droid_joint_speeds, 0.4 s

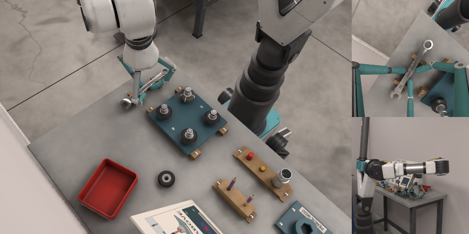R joints 105 45 -104 115 -86 79 150, 435 -102 -13, -3 5 -100, -15 99 5, 25, tips 0 -19 167, 16 9 167, -16 9 167. Torso joints 262. Camera 720 312 705, -36 -37 -86, -77 63 6

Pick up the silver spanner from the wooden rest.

[0.00, -0.01, 0.00, 0.00, 0.00, 0.00, 0.01, 0.86, 0.000, 0.000, 0.000, 0.000, 0.000, 0.000, 0.000, 0.000, 0.000, 0.000]
